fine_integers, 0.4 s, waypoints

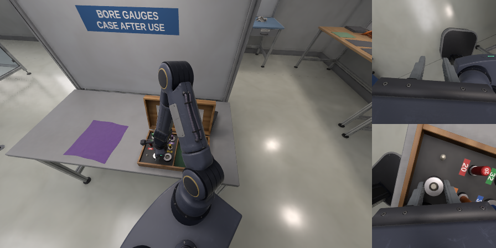R 377 -216 45, 17 24 -96, 81 -58 0, 40. L 240 363 353, 0 0 -100, -1 -100 0, 36. Base. Head -51 51. Camera 19 -58 790, 39 -49 -78, -78 -63 0
37686,-21578,4529,-26503,-13613,-4011,4019,24025,36333,35268,31408,-85,-4,3645,0,0,0,-8886,8961

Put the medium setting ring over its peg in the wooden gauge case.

37688,-21621,4477,-26504,-13613,-3996,5219,24039,36322,35273,31414,-87,-6,3645,12,-1,-2,-8881,8960
